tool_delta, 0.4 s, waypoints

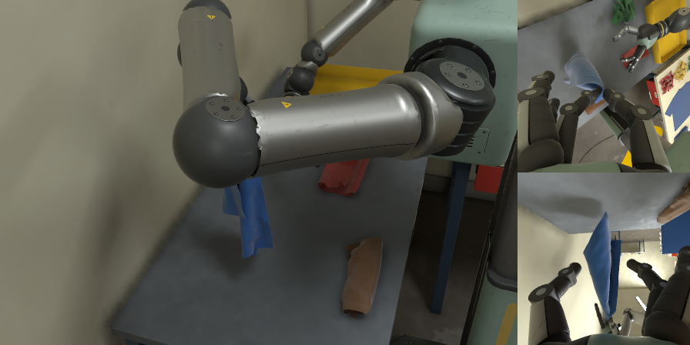R -14 807 1108, -32 46 -83, 94 1 -35, 69, tips 0 -44 145, 23 102 129, 0 43 147, -23 102 129. L -83 581 911, 16 88 44, 73 -40 55, 0, tips 0 7 145, 23 -78 145, 0 -8 148, -23 -78 145. Base. Camera 998, -4 61 79, 100 7 0

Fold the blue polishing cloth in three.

R500500500500500500501t500500500i500500500m500500500r500500500 L500500500500500500501t500480489i500500500m500533480r500500500 B500500500
